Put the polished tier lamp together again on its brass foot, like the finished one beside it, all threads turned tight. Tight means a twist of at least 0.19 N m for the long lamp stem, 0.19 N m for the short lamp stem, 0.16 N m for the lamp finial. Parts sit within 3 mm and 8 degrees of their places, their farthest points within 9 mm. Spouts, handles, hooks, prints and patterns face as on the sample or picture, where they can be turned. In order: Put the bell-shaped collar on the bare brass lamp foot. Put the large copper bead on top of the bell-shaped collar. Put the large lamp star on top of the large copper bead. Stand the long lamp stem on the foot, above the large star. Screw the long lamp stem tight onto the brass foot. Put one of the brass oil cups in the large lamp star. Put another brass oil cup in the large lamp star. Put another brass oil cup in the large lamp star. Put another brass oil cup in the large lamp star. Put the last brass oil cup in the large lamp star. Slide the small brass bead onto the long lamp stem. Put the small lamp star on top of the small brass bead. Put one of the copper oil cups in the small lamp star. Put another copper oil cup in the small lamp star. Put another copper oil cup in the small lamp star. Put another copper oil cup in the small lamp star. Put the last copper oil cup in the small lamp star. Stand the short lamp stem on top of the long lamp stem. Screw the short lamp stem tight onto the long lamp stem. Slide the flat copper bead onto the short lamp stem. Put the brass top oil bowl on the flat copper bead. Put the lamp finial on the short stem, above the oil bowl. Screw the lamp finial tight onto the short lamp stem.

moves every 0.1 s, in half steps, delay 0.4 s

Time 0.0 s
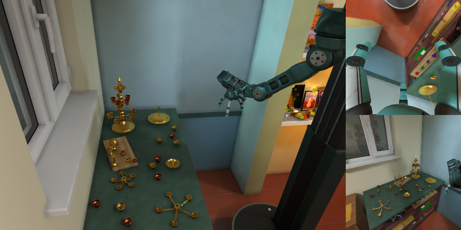C532 R596704597500600500401500486148t500416653i573542653m427542653e621644544

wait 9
R498500501
R486496503506504504500t500506500i495497500m505497500
R472492505512508508500t500512500i490494500m510494500
R459488505516514513500t500511500i490494500m510494500
R448486505517516517500t500509500i491495500m509495500
R440482506521520520500t500506500i491495500m509495500
R435478504521522522500t500505500i491495500m509495500
R434474502520524524500t500505500i491495500m509495500
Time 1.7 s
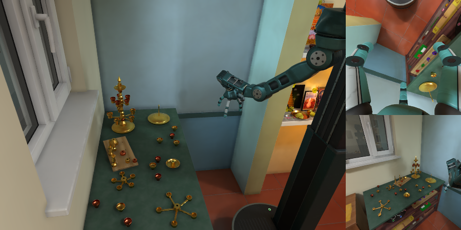C532 R594703598497600504401498488140t500422653i568539653m432539653e620644543

R436472501520524524500t500507500i491495500m509495500
R439470498518524525500t500508500i491495500m509495500
R440468494516526526500t500508500i490494500m510494500
R443468490515526526500t500508500i490494500m510494500
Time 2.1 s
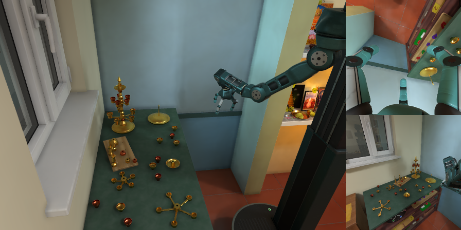C532 R581699600485597520401485501115t500432653i556532653m444532653e618644541

R444466489515526526500t500508499i490494495m510494495
R447466486513528527500t500508500i490494490m510494490
R449464484510528526500t500508500i490494487m510494487
R451464478506528528500t500511495i496498493m504498493
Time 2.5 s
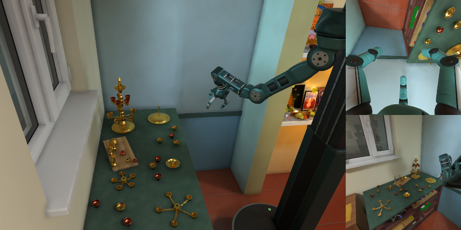C532 R568693600474589536407466516093t500441653i546526653m454526653e615644538

R453462478506528528500t500512491i497498495m503498495
R455464473505528528500t500511489
R459464471502528527500t500505494
R464464467499528526500t500503495i500500499m500500499
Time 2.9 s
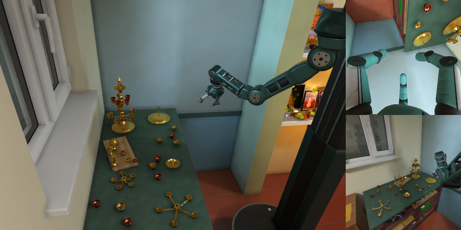C532 R556685597466580550420448529066t500451653i532519644m468519644e613645534

R465464464498528527500t500503499i498499499m502499499
R468466461496530527500t500505500i492495496m508495496
R471468458493530526500t500500499i501500500m499500500
R473470453492530524500t500499498
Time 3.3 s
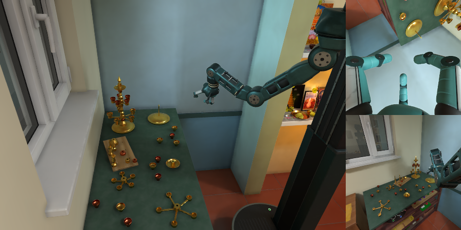C532 R547677592462571560440432542052t500464642i529517639m471517639e610645530

R476470449490528525500
R477472447488528524500
R481474445485528523500
R483476440483528524500
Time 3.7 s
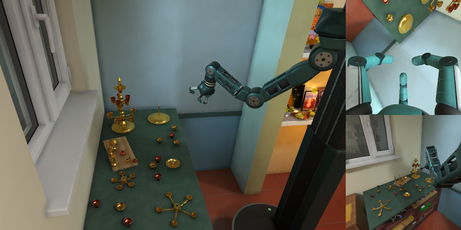C532 R540670584463566566464425555043t500468641i525514637m475514637e608645527

R486478437481528522500
R489480433479528519500
R490480431477528518500
R492482426475526518500
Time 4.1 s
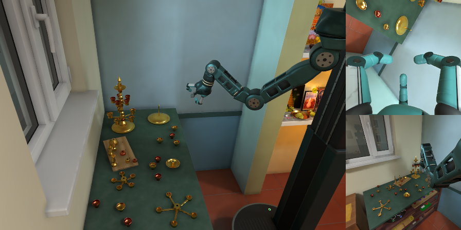C532 R535664573466565568490426566051t500466639i529517639m471517639e606645522

R495482422474526516500
R498484419473524513500
R501484416470524512500
R505486414469522510500
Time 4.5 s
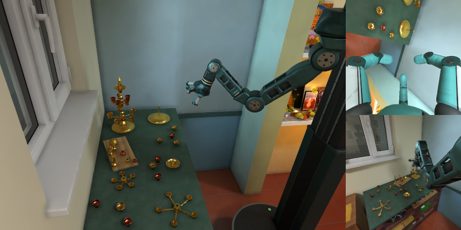C532 R533660559470570564515437576051t500466639i529517639m471517639e604645517

R508486411467522509500
R511486408466522507500
R512486405465520503500
R518484403464518501500
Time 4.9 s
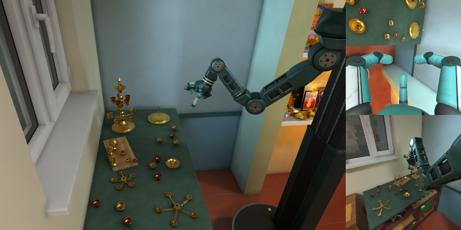C532 R532656541473579554535455582051t500466639i529517639m471517639e603645513

R522482401463518499500
R526482402464516497500
R530480400464514495500
R534480401463514493500
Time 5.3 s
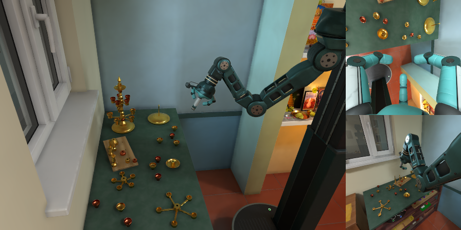C532 R535654521476589538549478584051t500466639i529517639m471517639e603646508

R535480407465512492500
R532482423471508492500
R528484440477506492500
R523488455482506492500
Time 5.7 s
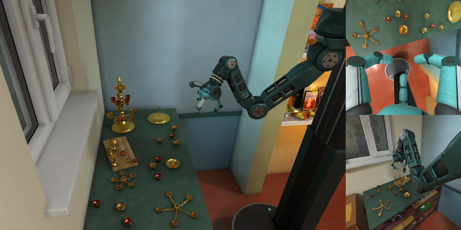C532 R540650500481597516559498581051t500466639i529517639m471517639e602646502

R517490466487504494500
R510494481492502497500
hold
R500500500
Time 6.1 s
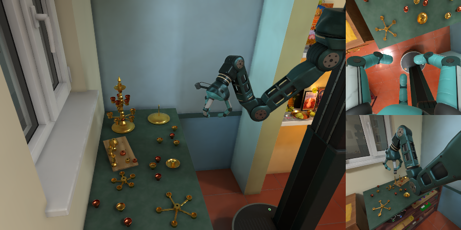C532 R547646483486599497564511576051t500466639i529517639m471517639e602646498

hold
hold
hold
B500500498
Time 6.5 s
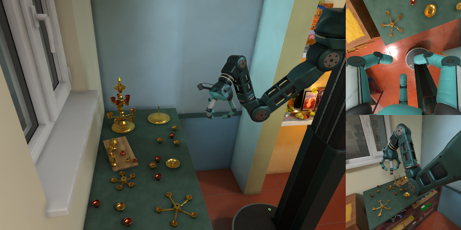C532 R550645478489599491566514573051t500466639i529517639m471517639e602646497

B500500491
B500500480
B500500468
R500500504 B500500458
B500500450
B500500442
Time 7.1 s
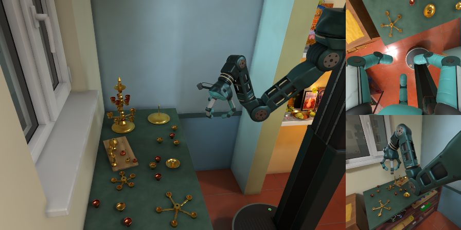C532 R549645479489599491567514572051t500466639i529517639m471517639e602646498

B500500435
B500500429
R501500502 B500500423
B500500420
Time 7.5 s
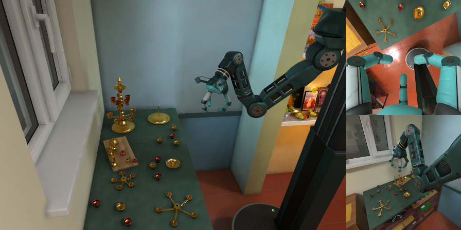C532 R548645496488599492576514563051t500466639i529517639m471517639e602646507

B500500417
B500500417
B500500418
B500500420
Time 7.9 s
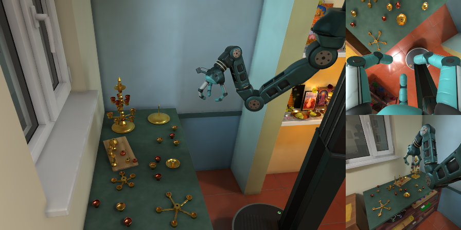C532 R549645524487599495588514546051t500466639i529517639m471517639e605646522

B500500423
B500500428
B500500434
B500500441
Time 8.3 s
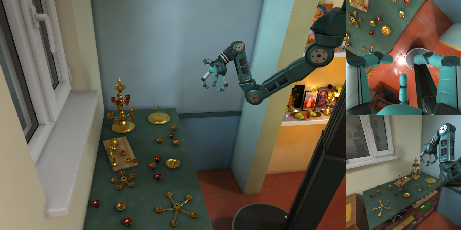C532 R558645554486599498596514524051t500466639i529517639m471517639e612646539

R499500498 B500500450
B500500459
B500500469
R497500499 B500500479
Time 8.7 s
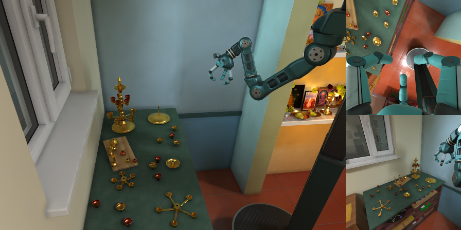C532 R571645578486599501599514503051t500466639i529517639m471517639e621646552

R497500499 B500500490
R497500497
hold
hold
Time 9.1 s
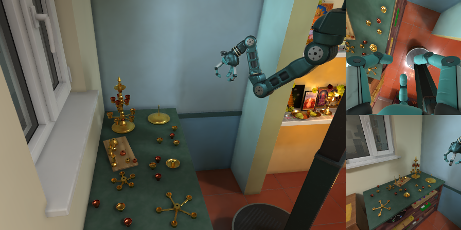C532 R581645589486599503599514492051t500466639i529517639m471517639e628646559

hold
hold
hold
B503500500
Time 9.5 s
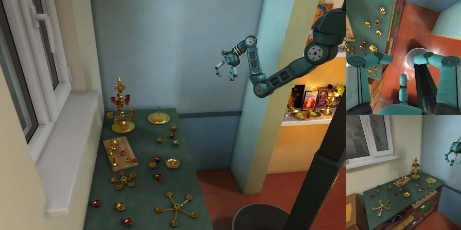C532 R581645590486599503599514491051t500466639i529517639m471517639e629646559

B511500500
B521500500
B531500500
B540500500
B548500500
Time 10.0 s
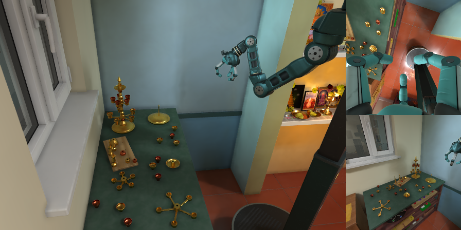C532 R581645590486599503599514491051t500466639i529517639m471517639e628646559

B555500500
B561500500
B566500500
B569500500
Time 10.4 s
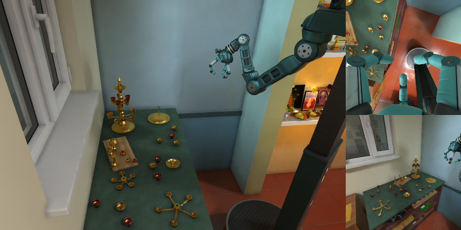C532 R571645599486599503599514491051t500466639i529517639m471517639e620646568

B571500500
B571500500
B570500500
B567500500
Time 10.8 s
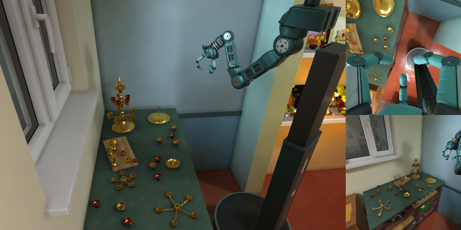C532 R552645618486599503599514491051t500466639i529517639m471517639e602646585

B564500500
B558500500
B551500500
B544500500
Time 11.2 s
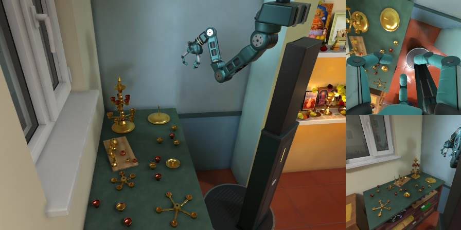C532 R531645639486599503599514491051t500466639i529517639m471517639e581646606

B535500500
B526500500
B515500500
B506500501
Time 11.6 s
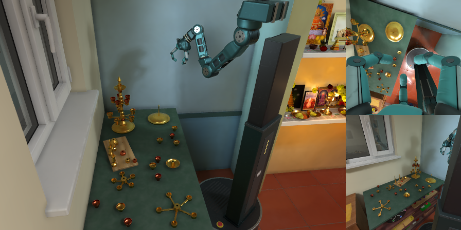C532 R514645656486599503599514491051t500466639i529517639m471517639e563646624

B500500505
B499500512
B500500521
B501500530
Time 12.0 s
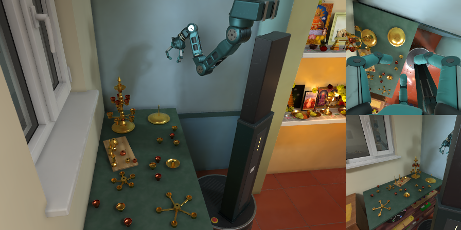C532 R507645663486599503599514491051t500466639i529517639m471517639e555646632

R494502502 B500500538
R496502500 B500500546
B500500552
R502498495 B500500559
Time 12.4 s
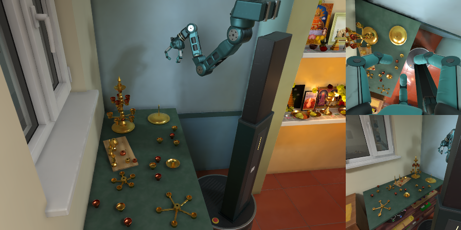C532 R504645658486599502599514495051t500466639i529517639m471517639e553646631

B500500565
B500500570
B500500574
B500500578
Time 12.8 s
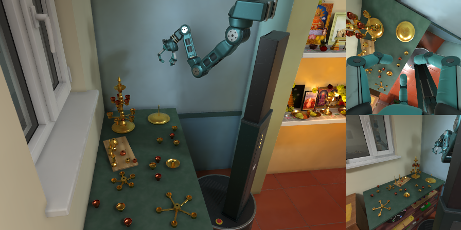C532 R493645644486599500599514509051t500466639i529517639m471517639e546646624

R499500498 B500500582
B500500585
B500500586
B500500586
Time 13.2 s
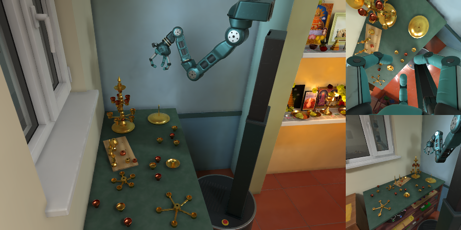C532 R481645619486599497595514529051t500466639i529517639m471517639e538646611

B500500586
B500500586
B500500584
B500500580
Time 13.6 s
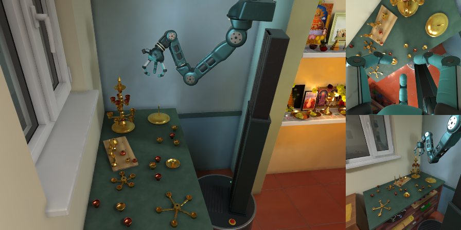C532 R474645587487599494585514551051t500466639i529517639m471517639e531646594

B500500577
B500500572
B500500567
B500500561
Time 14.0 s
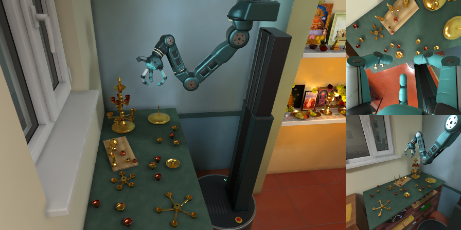C532 R475645555489599491569514571051t500466639i529517639m471517639e529646575

B500500555
B500500548
R499500503 B500500541
B500500533
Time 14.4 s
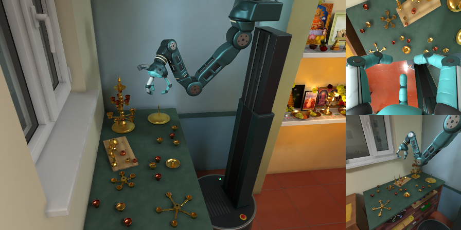C532 R482645529491599489553514583051t500466639i529517639m471517639e530646559

B500500525
B500500516
R499498503 B500500508
hold
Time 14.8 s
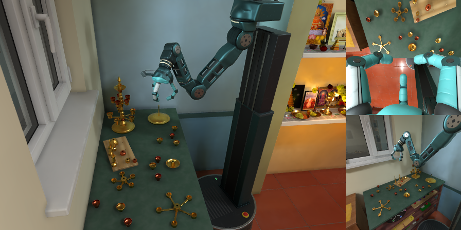C532 R489645513493599488541514590051t500466639i529517639m471517639e534646549

hold
hold
R500502500
R500508500e500508500
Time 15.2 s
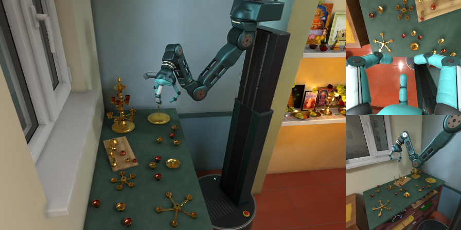C532 R492645509493599488538514592051t500466639i529517639m471517639e535646545

R500516500e500516500
R500522500e499524498
R500528500e499530498
R500536500e499536498
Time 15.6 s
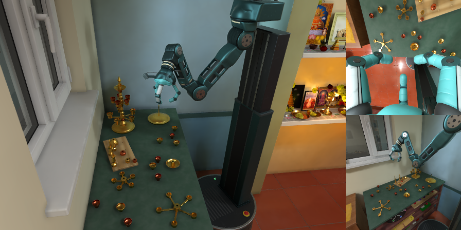C532 R492645509493599487538514592051t500466639i529517639m471517639e535646545

R500542500e500542500
R500548500e503546501
R502554499e507550502
R502552499e507548502
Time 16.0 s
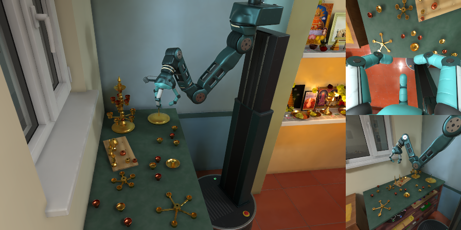C532 R492650509493599488538514591051t500466639i529517639m471517639e535651545

R499544498e502544499
R499540498e497540499
R500540500e497542499
R500546500e500544500
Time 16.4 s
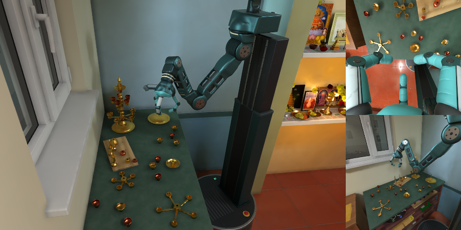C532 R492661509493599488538514592051t500466639i529517639m471517639e536660546

R500542500e500544500
R500544500e500544500
R500544500e500544500
R500544500e500544500
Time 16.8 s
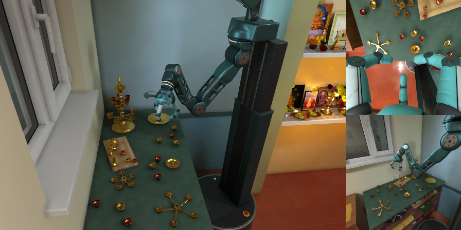C532 R492670509493599488538514592051t500466639i529517639m471517639e536670546

R500542500e500542500
R500542500e500542500
R500542500e500542500
R500540500e500542500
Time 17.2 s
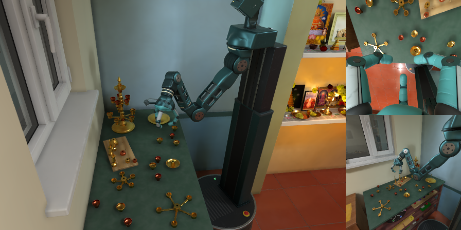C532 R492680509493599488538514592051t500466639i529517639m471517639e536679546

R500540500e500540500
R500540500e500540500
R500540500e500540500
R500540500e500540500
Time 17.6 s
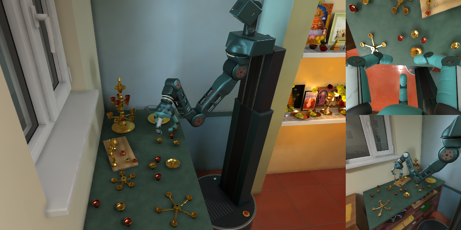C532 R492689509493599488538514592051t500466639i529517639m471517639e536688546

R500540500e500540500
R500540500e500540500
R500538500e498540501
R500542500e500542500
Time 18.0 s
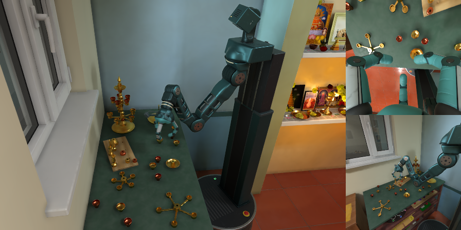C532 R492697509493599488538514592051t500466639i529517639m471517639e536697546

R500540500e497542499
R500544500e500544500
R500544500e500544500
R500544500e500544500
